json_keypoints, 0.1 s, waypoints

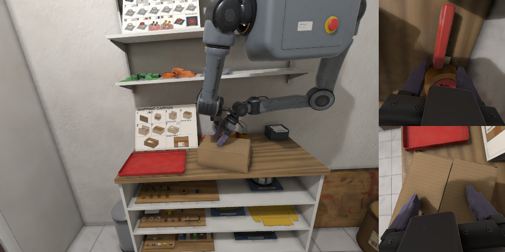R 258 192 122, 10 58 -81, 98 -17 0, 93. L 488 106 89, 18 -6 -98, 95 -25 19, 60. Base. Camera -607 518 545, 92 -18 -34, -22 -97 -7
{"right": {"points": [246.3, 122.9, 219.6, 202.8, 201.9, 122.3, 314.0, 182.4, 122.3]}, "left": {"points": [466.5, 112.7, 206.8, 526.4, 96.0, 96.7, 450.5, 115.7, 81.4]}, "base": [0.0, 0.0, 0.000]}

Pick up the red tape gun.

{"right": {"points": [245.2, 120.7, 213.0, 201.6, 198.9, 114.9, 313.4, 178.6, 114.9]}, "left": {"points": [482.8, 108.9, 186.2, 528.3, 95.3, 69.0, 451.1, 115.3, 63.9]}, "base": [-0.4, 0.3, 0.000]}
